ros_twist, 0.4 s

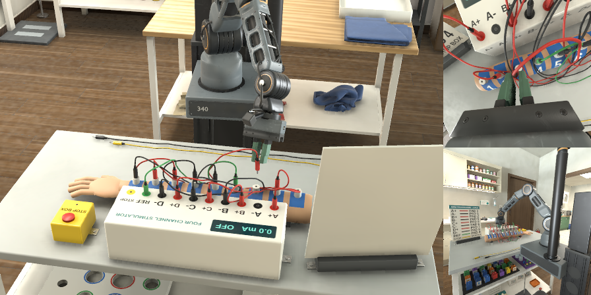R 595 153 176, 50 -12 -86, -26 -97 -1, 11. Base. Camera 1871 183 1035, -83 -8 -54, -10 99 0

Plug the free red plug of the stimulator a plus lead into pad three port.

twist: {linear: {x: 0.017, y: -0.005, z: -0.052}, angular: {x: -0.03, y: -0.03, z: 0.02}}
gripper: {position: 0.000}
cmd_vel: {linear: {x: 0.000, y: 0.000}, angular: {z: 0.000}}
